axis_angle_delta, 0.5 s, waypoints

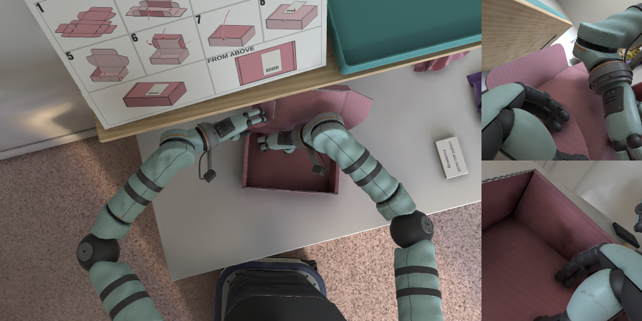R 580 36 15, -10 2 -99, 11 99 1, 45, tips 13 11 104, 18 68 106, 4 70 104. L 621 93 125, 17 -57 -80, -53 63 -56, 39, tips 12 -13 104, 18 -66 105, 3 -63 105. Base. Camera 438 121 1184, 9 0 -100, 3 -100 0

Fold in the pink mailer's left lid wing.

right position: -0.1 0.0 -1.0; rotation: 0.94 0.20 -0.27 0.5; gripper: 5.3; thumb: 0.0 -0.4 0.0; index: 0.0 0.4 0.0; middle: 0.0 0.4 0.1
left position: -4.6 2.6 0.5; rotation: 0.97 -0.24 0.02 10.5; gripper: 4.0; thumb: 0.0 0.0 0.0; index: -0.1 0.1 0.0; middle: 0.0 -0.4 0.1
base: 0.0 0.0 0.0
